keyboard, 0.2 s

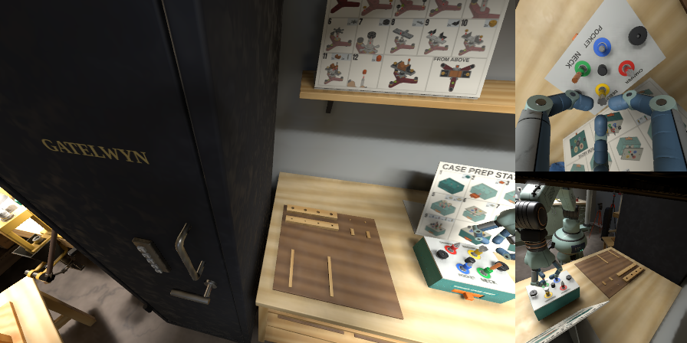R 703 546 295, 1 100 1, -2 -1 100, 23, tips 0 -20 132, 17 10 133, -17 9 133. Base. Camera 1567, 0 65 76, 100 0 0

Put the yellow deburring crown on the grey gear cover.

> a9 r26 s7 x1
